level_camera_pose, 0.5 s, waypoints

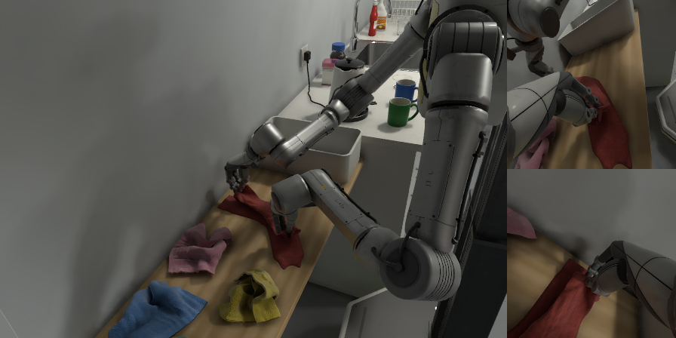R -95 760 1069, 0 100 0, -90 0 45, 0, tips 19 49 132, 23 62 136, 6 58 134, -11 55 131. L 52 760 856, 0 100 0, 15 0 -99, 0, tips 18 -49 132, 30 -59 136, 6 -58 136, -11 -52 132. Camera 818, -3 54 84, 100 6 0
R476690517500600500410500545000t500500500i500500500m500500500r500500500 L513690464500600500515500401000t500500500i500500500m500500500r500500500

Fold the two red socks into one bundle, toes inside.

R478690515t502525487i498479491m500493497 L514690461t503474487i491519491m500511495
